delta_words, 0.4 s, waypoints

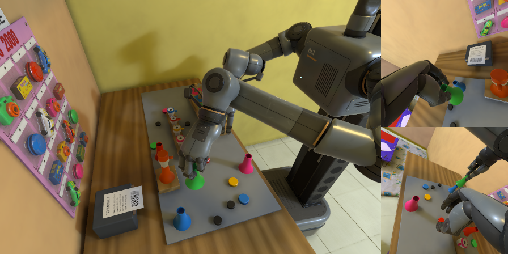R 117 467 545, 0 100 1, -36 1 -93, 34, tips 17 22 123, 26 72 125, 6 73 124, -13 40 66. L -7 428 336, 0 100 0, 51 0 86, 17, tips 17 -30 123, 25 -63 125, 6 -63 124, -13 -42 57. Base. Camera 626, -2 65 76, 100 3 0

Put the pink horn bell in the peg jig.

R right 62 down 19 near 60 tipleft 1 close 1t499501500i500499500m500501500r500500500 L right 9 down 26 near 56 tipaway 0 close 16t501487497i499507498m500507497r500499499 B500500499
